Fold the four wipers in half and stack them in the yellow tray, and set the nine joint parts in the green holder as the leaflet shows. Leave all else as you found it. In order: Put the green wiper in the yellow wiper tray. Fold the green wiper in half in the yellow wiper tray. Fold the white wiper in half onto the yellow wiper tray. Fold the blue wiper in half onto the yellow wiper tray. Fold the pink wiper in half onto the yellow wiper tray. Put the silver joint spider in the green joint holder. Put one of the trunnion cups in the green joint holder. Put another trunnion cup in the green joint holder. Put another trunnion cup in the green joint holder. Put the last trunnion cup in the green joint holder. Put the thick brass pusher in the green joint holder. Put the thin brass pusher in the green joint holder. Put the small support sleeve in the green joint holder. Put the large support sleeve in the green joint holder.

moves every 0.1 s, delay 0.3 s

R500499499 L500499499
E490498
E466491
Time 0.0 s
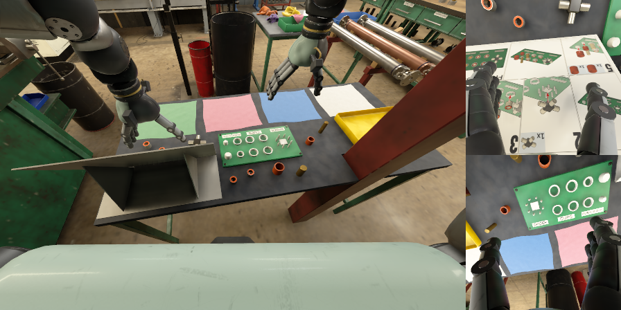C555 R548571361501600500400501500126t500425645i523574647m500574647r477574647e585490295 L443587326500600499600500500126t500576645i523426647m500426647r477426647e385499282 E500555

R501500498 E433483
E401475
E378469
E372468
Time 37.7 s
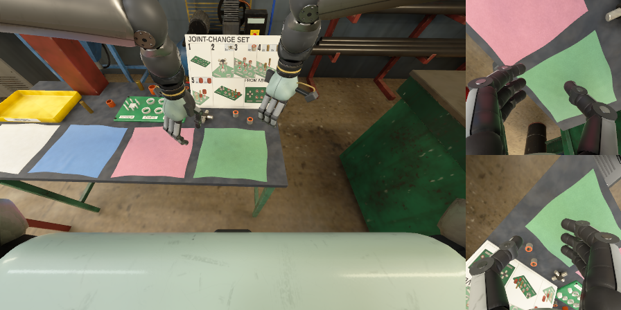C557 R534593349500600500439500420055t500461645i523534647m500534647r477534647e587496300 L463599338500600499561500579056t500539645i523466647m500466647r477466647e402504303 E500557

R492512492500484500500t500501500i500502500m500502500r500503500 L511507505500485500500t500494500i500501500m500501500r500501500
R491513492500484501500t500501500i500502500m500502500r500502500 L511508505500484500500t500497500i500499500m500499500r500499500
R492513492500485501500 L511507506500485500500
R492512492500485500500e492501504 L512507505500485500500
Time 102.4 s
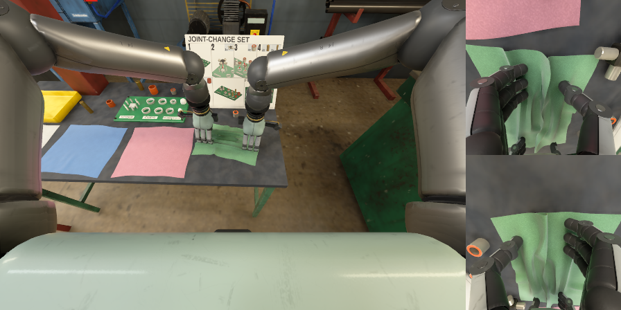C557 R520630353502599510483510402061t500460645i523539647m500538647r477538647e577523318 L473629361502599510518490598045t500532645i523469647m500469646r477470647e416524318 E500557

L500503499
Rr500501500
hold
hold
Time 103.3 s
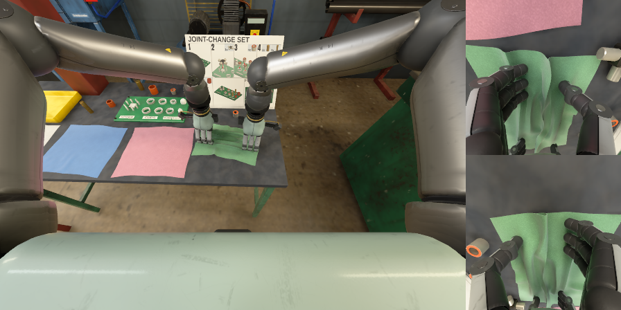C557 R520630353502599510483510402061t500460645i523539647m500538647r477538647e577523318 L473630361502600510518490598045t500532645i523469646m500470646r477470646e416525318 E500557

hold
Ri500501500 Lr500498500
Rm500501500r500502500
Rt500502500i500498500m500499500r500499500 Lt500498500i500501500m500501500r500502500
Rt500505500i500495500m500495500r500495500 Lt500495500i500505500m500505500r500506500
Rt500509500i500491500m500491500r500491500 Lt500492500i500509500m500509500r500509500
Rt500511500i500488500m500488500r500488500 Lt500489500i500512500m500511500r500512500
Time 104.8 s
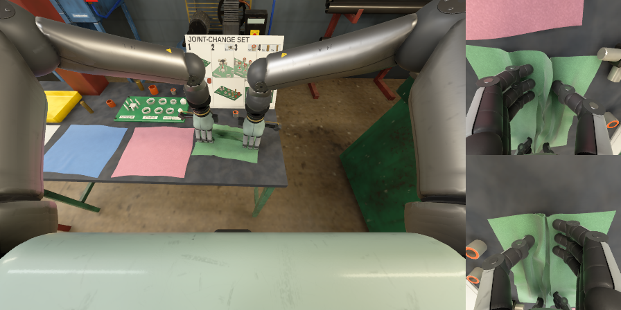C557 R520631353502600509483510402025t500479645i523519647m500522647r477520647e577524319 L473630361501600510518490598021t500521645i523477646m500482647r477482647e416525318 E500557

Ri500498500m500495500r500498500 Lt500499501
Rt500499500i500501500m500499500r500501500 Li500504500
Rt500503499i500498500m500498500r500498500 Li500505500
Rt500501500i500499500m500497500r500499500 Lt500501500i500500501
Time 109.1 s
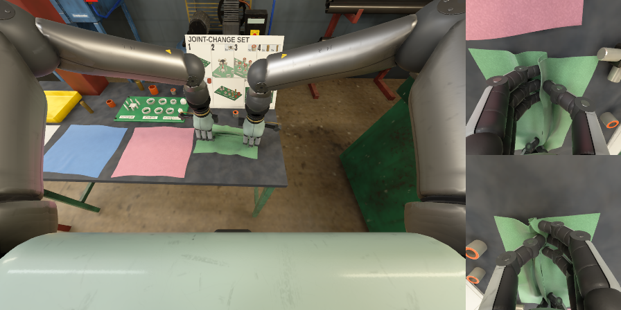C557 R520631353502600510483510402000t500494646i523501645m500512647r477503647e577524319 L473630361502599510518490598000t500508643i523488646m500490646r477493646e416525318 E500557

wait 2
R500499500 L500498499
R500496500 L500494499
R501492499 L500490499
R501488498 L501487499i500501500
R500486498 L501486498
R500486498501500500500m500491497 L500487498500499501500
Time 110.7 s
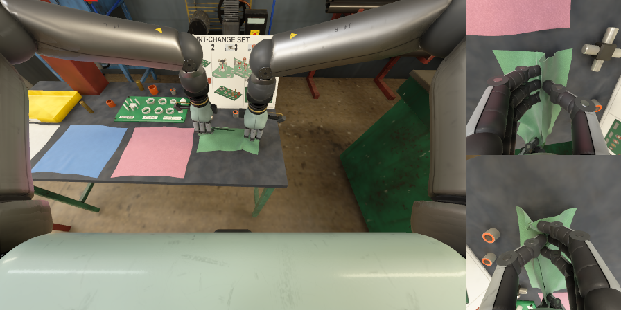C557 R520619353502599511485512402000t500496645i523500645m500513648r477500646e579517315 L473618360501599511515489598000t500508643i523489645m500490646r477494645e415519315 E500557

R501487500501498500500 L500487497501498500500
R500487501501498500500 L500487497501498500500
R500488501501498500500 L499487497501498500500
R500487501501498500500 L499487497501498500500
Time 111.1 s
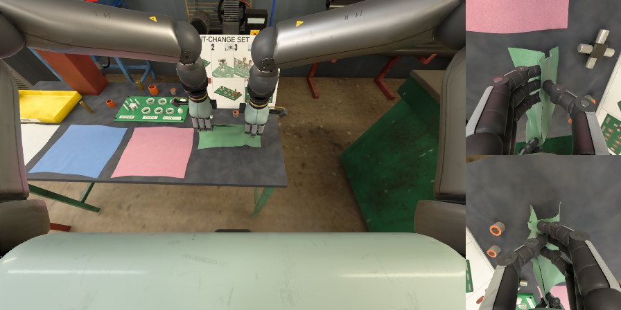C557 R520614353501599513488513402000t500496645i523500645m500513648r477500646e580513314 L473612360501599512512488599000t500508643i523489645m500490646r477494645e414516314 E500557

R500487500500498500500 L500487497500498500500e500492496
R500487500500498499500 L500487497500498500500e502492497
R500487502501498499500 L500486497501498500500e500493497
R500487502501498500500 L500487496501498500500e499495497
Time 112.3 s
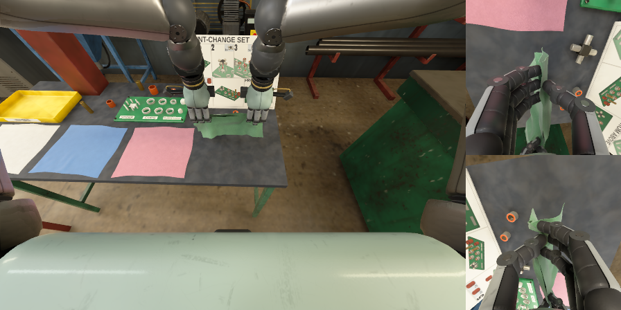C557 R520600356501599515496515401000t500496645i523500645m500513648r477500646e581506310 L472599357500599515504485599000t500508643i523489645m500490646r477494645e412508309 E500557

hold
hold
hold
hold
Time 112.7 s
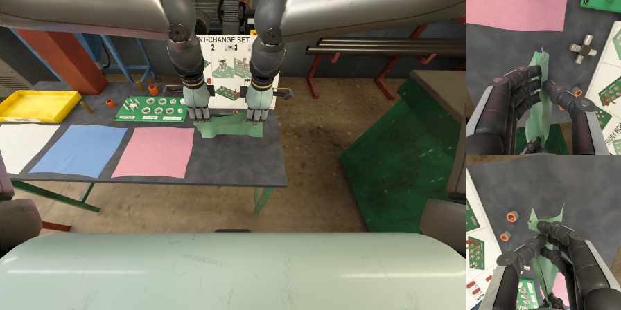C557 R520600356501599515496515401000t500496645i523500645m500513648r477500646e581506310 L472599357500599515504485599000t500508643i523489645m500490646r477494645e412508309 E500557

hold
B500501500
B500504500
B501509500
B502515499
B502520499
B502525499
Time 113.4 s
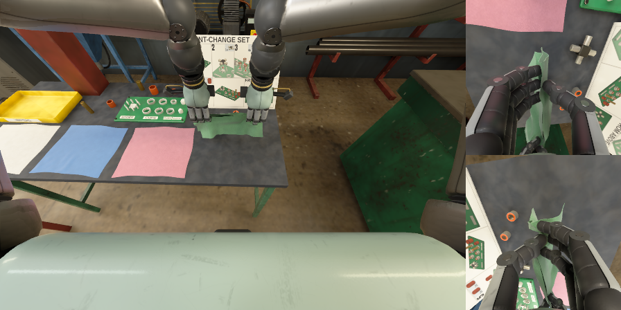C557 R520600356501599515496515401000t500496645i523500645m500513648r477500646e580506310 L472599357500599515504485599000t500508643i523489645m500490646r477494645e411508310 E500557

B503529499
L499499498 B503533499
B503537499
B504543499
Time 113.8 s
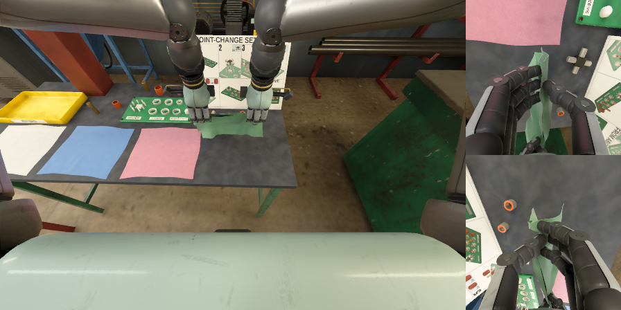C557 R520600356501599515496515401000t500496645i523500645m500513648r477500646e580506310 L472599357500599515504485599000t500508643i523489645m500490646r477494645e411508310 E500557

B505547498
B505550498
B505554498
B505557498
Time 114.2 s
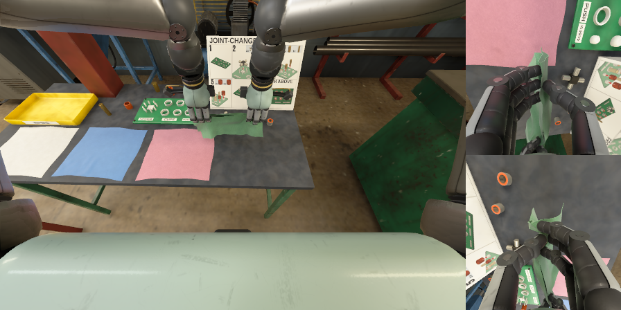C557 R520600356501599515496515401000t500496645i523500645m500513648r477500646e580506310 L472599357500599515504485599000t500508643i523489645m500490646r477494645e411508310 E500557

B506559498
B506563498
B506565498
B506568498
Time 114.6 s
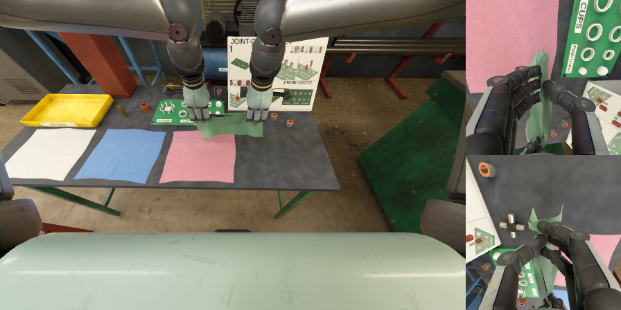C557 R520600356501599515496515401000t500496645i523500645m500513648r477500646e584506309 L472599357500599515504485599000t500508643i523489645m500490646r477494645e415508309 E500557

B507570498
B507570498
B507572498
B507573497
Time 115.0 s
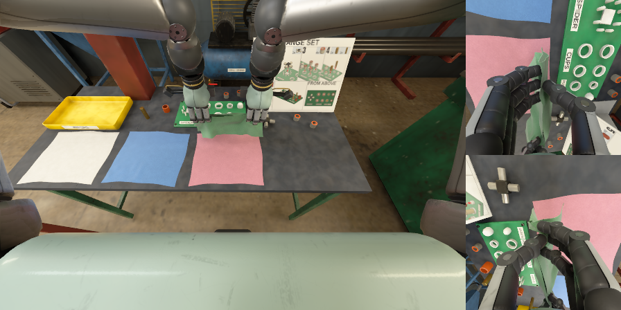C557 R520600356501599515496515401000t500496645i523500645m500513648r477500646e581506310 L472599357500599515504485599000t500508643i523489645m500490646r477494645e412508309 E500557

B507574497
B507574498
B507574498
B507572498
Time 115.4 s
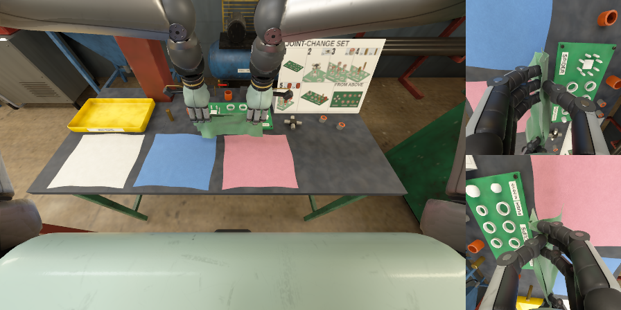C557 R520600356501599515496515401000t500496645i523500645m500513648r477500646e584506309 L472599357500599515504485599000t500508643i523489645m500490646r477494645e416508309 E500557

B507573497
B507573497
B507570498
B507568498
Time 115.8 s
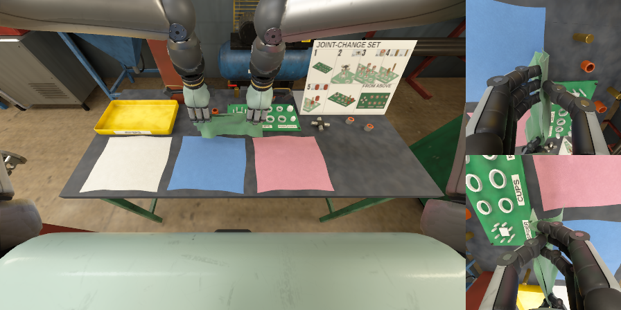C557 R520600356501599515496515401000t500496645i523500645m500513648r477500646e580506310 L472599357500599515504485599000t500508643i523489645m500490646r477494645e411508309 E500557

B506566498
B506565497
B506561498
B506559498
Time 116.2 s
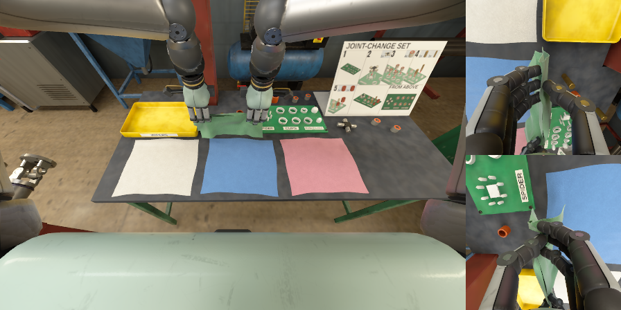C557 R520600356501599515496515401000t500496645i523500645m500513648r477500646e580506310 L472599357500599515504485599000t500508643i523489645m500490646r477494645e412508309 E500557

B505556498
B505553498
B505548499
B504545499
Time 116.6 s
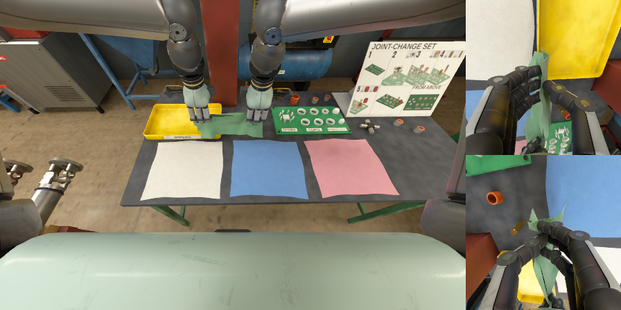C557 R520600356501599515496515401000t500496645i523500645m500513648r477500646e581506310 L472599357500599515504485599000t500508643i523489645m500490646r477494645e412508309 E500557

B504541498
B503536498
B503532499
B503527500
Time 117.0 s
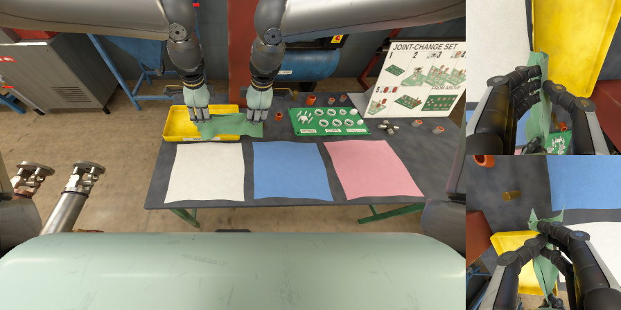C557 R520600356501599515496515401000t500496645i523500645m500513648r477500646e581506310 L472599357500599515504485599000t500508643i523489645m500490646r477494645e412508309 E500557

B502522499
B501517499
B501512500
B501508500
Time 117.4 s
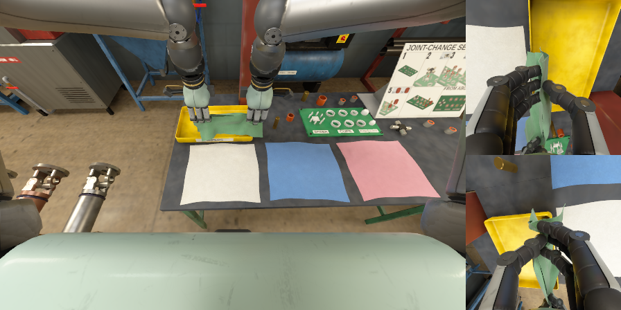C557 R520600356501599515496515401000t500496645i523500645m500513648r477500646e581506309 L472599357500599515504485599000t500508643i523489645m500490646r477494645e412508309 E500557

hold
hold
hold
hold
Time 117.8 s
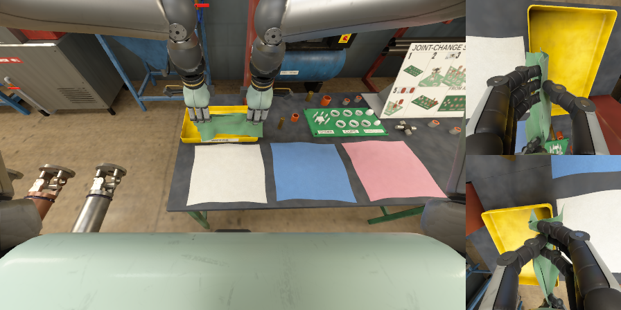C557 R520600356501599515496515401000t500496645i523500645m500513648r477500646e581506310 L472599357500599515504485599000t500508643i523489645m500490646r477494645e412508309 E500557

hold
hold
hold
hold
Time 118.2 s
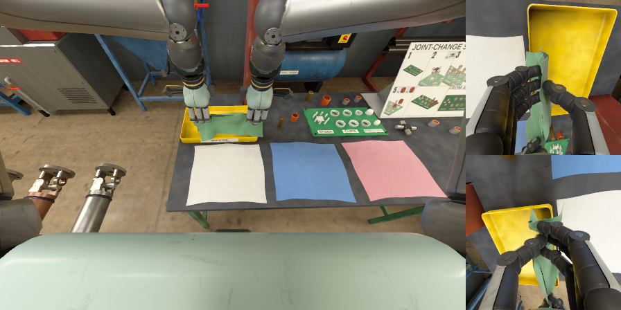C557 R520600356501599515496515401000t500496645i523500645m500513648r477500646e580506310 L472599357500599515504485599000t500508643i523489645m500490646r477494645e412508309 E500557

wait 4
R498496501501499500500 L498496500501499500500
R497493503 L496493501
R494489506502498500500 L494490503502498500500
R493487509503497500500 L492489505503498500500
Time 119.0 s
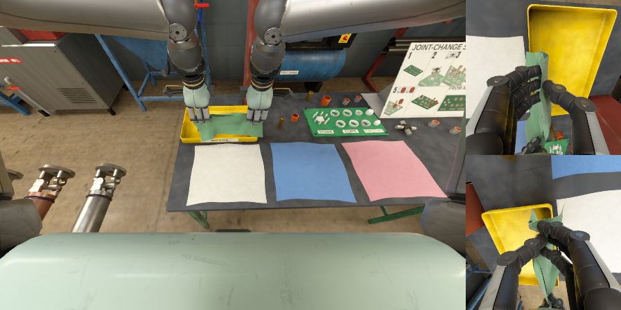C557 R520600356501599515496515401000t500496645i523500645m500513648r477500646e581506310 L472599357500599515503485599000t500508643i523489645m500490646r477494645e412508309 E500557

R493488510504497500500 L492489506503498499500
R493491510504497500500 L493492506503497499500
R493494511503498500500 L494495507504498500500
R494497512503499500500 L494497509504499501500
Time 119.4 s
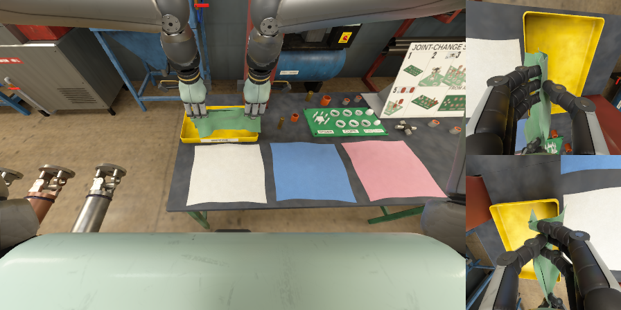C557 R517596360500598519499519402000t500496645i523500645m500513648r477500646e578504309 L469595359500598519501481598000t500508643i523489645m500490646r477494645e410506308 E500557

R494500513504499500500 L494499511504499500500
R494500514504500501500 L494500512504500500500
R495500514504500501500 L493501513504500500500
R495501515504500500500 L494500515504500500500
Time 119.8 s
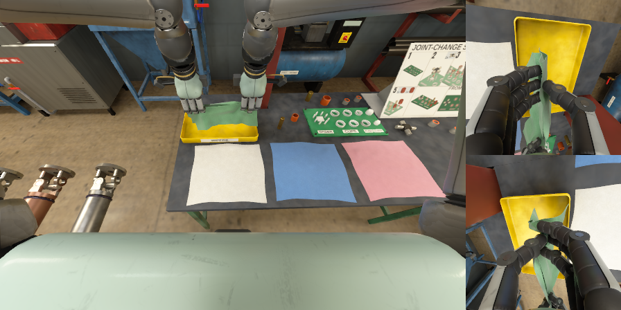C557 R514594366500597524503524403000t500496645i523500645m500513648r477500646e574504310 L466593364500597524498476597000t500508643i523489645m500490646r477494645e407506307 E500557

R494501516505500500500 L494501516504500500500
R494501516505500500500 L494501516504500501500
R496501515504500500500 L495501516504500501500
R496501515504500500500 L496502517504500500500
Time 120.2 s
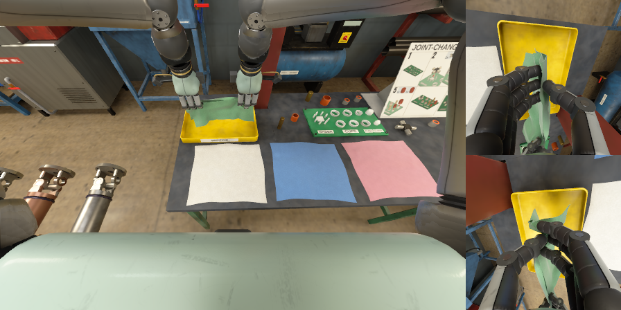C557 R511594374499595530502530405000t500496645i523500645m500513648r477500646e571505312 L463594371500595530498470595000t500508643i523489645m500490646r477494645e407508307 E500557

R497502515504500500500 L497502516504500500500
R497502515504500500500 L497502515504500500500
R498503514504500501500 L498502514504500500500e505502504
R500503512504500501500 L499503513504500500500
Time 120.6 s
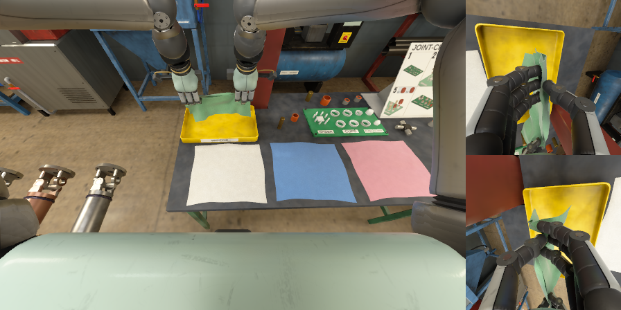C557 R509595380500594535502535406000t500496645i523500645m500513648r477500646e568507313 L462595378499594534498466594000t500508643i523489645m500490646r477494645e407509308 E500557

R501504512 L500504513503500500500
R500507512502500500500 L500507511502500500500
R500510512502500500500 L500509511503500500500
R500511511503500500500e492508504 L500511511
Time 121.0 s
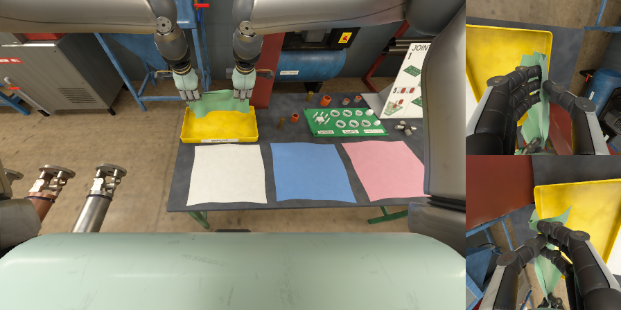C557 R509597386499592540502540408000t500496645i523500645m500513648r477500646e566509314 L461596385500592539498461592000t500508643i523489645m500490646r477494645e408510309 E500557

R500511510 L500512509502500500500
R501510507502500500500 L500510508
R501508505 L501508506502500500500
R501506504 L501506504
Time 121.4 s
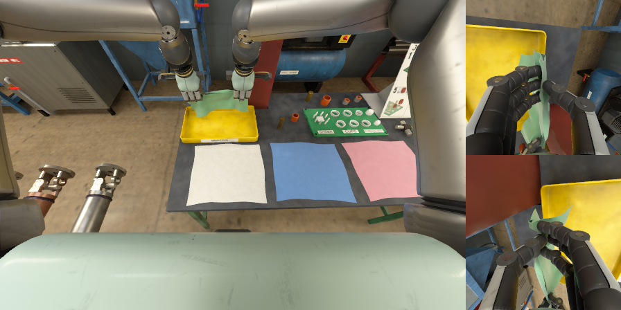C557 R508602392499591542502542409000t500496645i523500645m500513648r477500646e563513316 L461601391500591542498458591000t500508643i523489645m500490646r477494645e410514312 E500557

L500502501
hold
hold
hold
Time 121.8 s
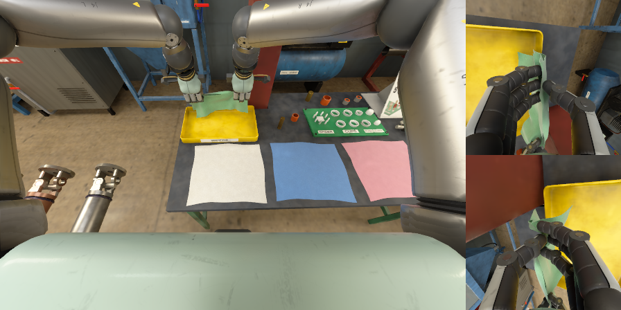C557 R509605395499590543502543410000t500496645i523500645m500513648r477500646e562515317 L461604393500590543498457590000t500508643i523489645m500490646r477494645e411516313 E500557

hold
hold
hold
hold
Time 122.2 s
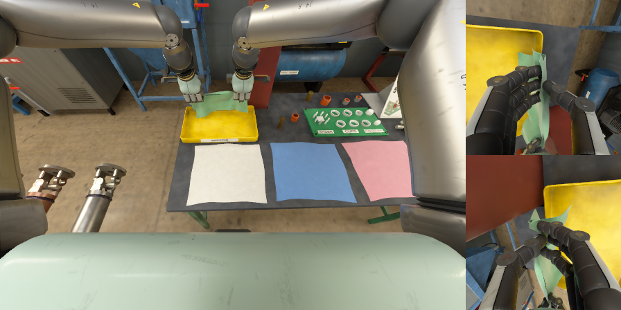C557 R509605395499590543502543410000t500496645i523500645m500513648r477500646e562515317 L461604393500590544498456590000t500508643i523489645m500490646r477494645e411516313 E500557

hold
hold
R500500500502500500500 L500499500502500500500
R500501501504500500500 L501499501504500501500
R501502501506500501500 L501499501506500501500
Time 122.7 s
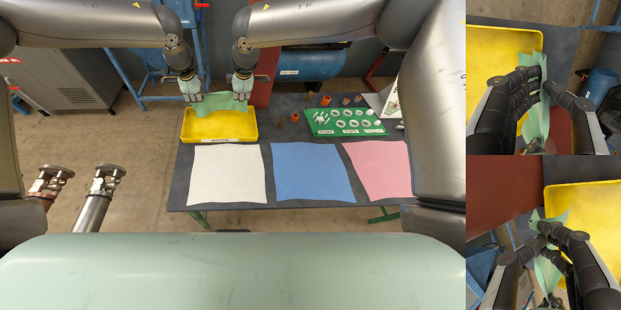C557 R509605395499590543502543410000t500496645i523500645m500513648r477500646e562515317 L461604393500590543498457590000t500508643i523489645m500490646r477494645e411516313 E500557

R501503501508500501500 L501499501508500500500
R501504501509501500500 L500499500509500500500
R500504500509501500500 L501499499508500501500
R501505500509500500500 L500499499508499501500
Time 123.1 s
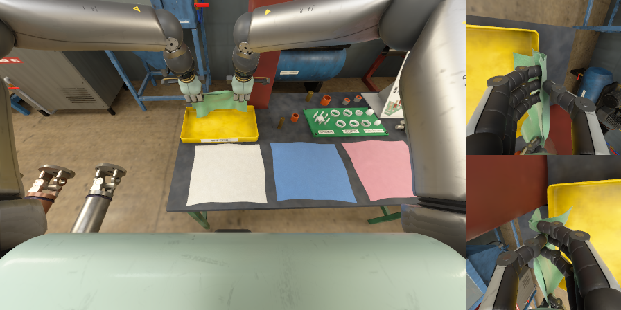C557 R508606396499586551502551414000t500496645i523500645m500513648r477500646e564515317 L461604394499586551498449586000t500508643i523489645m500490646r477494645e409517312 E500557

R502506499509500501500 L501499499509500500500
R501506499507500501500 L501499498508500500500
R500506498506500500500 L501500497506500500500
R500507497504500500500 L501502496e502500501
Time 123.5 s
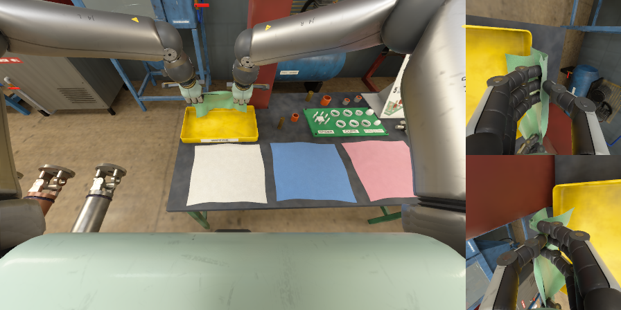C557 R509608397499579562501562422000t500496645i523500645m500513648r477500646e566517318 L461604395498579562498438579000t500508643i523489645m500490646r477494645e406517312 E500557

R500509495 L500504495501500500500
R501510494 L501505493
R501509493 L501507491
R501508493 L500507491
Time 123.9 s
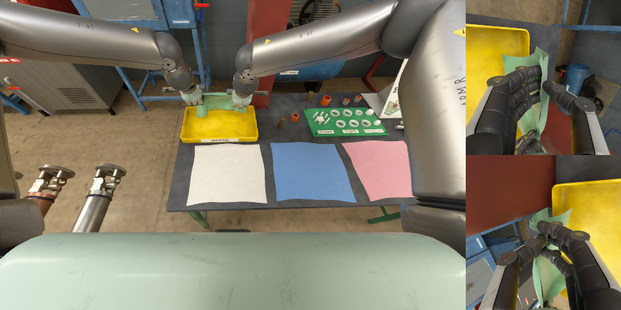C557 R508612396498575566501566425000t500496645i523500645m500513648r477500646e566519318 L461605394498575566498434575000t500508643i523489645m500490646r477494645e406517311 E500557

R500507493499500500500 L500507491499500500500
R500506493498500500500 L501507491498500500500
R501505493497500500500 L501506491498500500500
R501505493497500500500 L501505491498500500500
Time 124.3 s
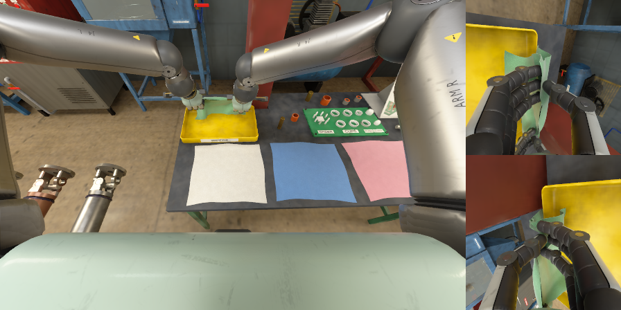C557 R508616393499575566501566425000t500496645i523500645m500513648r477500646e566521319 L461608390499576565498435576000t500508643i523489645m500490646r477494645e405519312 E500557

R501504493497500500500 L501505491497500500500
R501504492 L501505491497500500500
R501503492498500500500e498500500 L501505491497500500500
R501503492497500500500 L500506491497500500500
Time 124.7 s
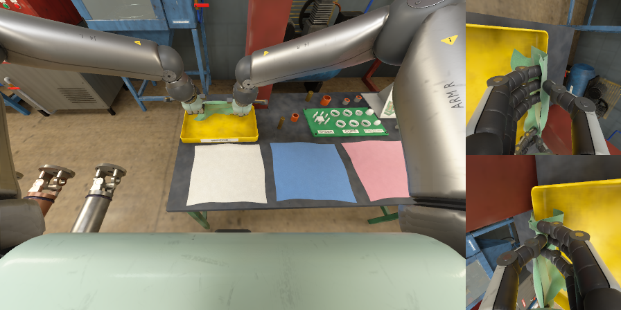C557 R508619391498578563501563422000t500496645i523500645m500513648r477500646e567521319 L461611387498578562498438578000t500508643i523489645m500490646r477494645e405519312 E500557

R500503492497500500500 L500506491498500500500
R500504492497500500500 L500505490498500500500
R501504492497500500500 L501505490497500500500
R501503492497500500500 L501506491497500500500
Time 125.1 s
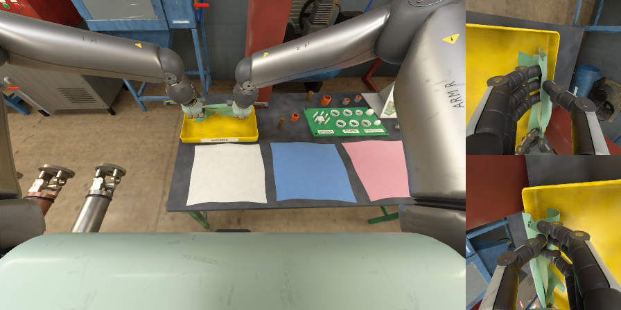C557 R509620387499580560501560420000t500496645i523500645m500513648r477500646e567521319 L461614383499580559498441580000t500508643i523489645m500490646r477494645e404520312 E500557

R501503492 L501506491497500500500
R501503492498500500500 L501506491497500500500
R501503492497500500500 L501505491497500500500
R501503492496500500500 L501505491497500500500
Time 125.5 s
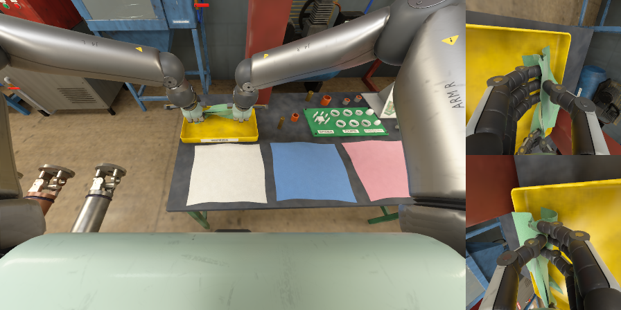C557 R508622384498582557501557418000t500496645i523500645m500513648r477500646e567521319 L461617379498583556498444583000t500508643i523489645m500490646r477494645e404521312 E500557

R501503492497500500500 L501505491497500500500
R501503492497500500500 L500506491497500500500
R500503492497500500500 L500506491497500500500
R500503492497500500500 L501506491497500500500e503500502
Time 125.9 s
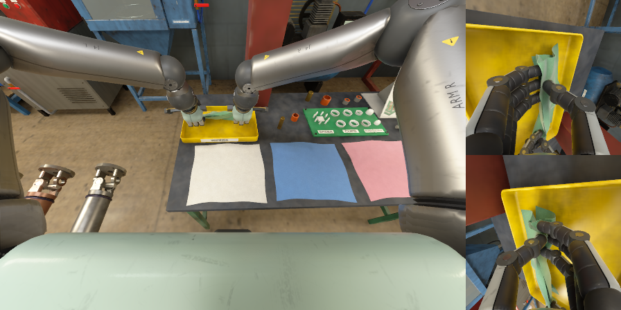C557 R509624382498585553501553415000t500496645i523500645m500513648r477500646e568522319 L462620376499585552498448585000t500508643i523489645m500490646r477494645e404522312 E500557

R501503491497500500500 L501505491497500500500
R501503491497500500500 L501505491497500500500
R501503492497500500500 L500506492497500500500
R500502492497500500500 L500505492498500500500
